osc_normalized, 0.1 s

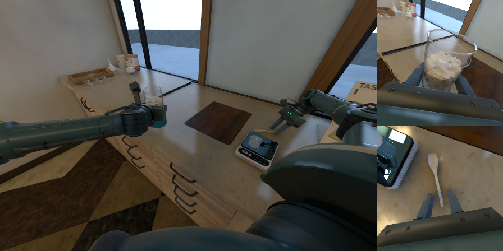R 330 -689 15, 22 38 -90, 86 -51 -1, 34. L 564 -142 185, 81 -47 -35, -50 -87 0, 67. Base. Camera 105 -42 446, 69 -38 -62, -48 -88 0

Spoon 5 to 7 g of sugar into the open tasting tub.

[0.000, 0.000, 0.000, 0.000, 0.000, 0.000, 0.37, 0.000, 0.000, 0.000, 0.000, 0.000, 0.000, -0.03, 0.000, 0.000, 0.000]
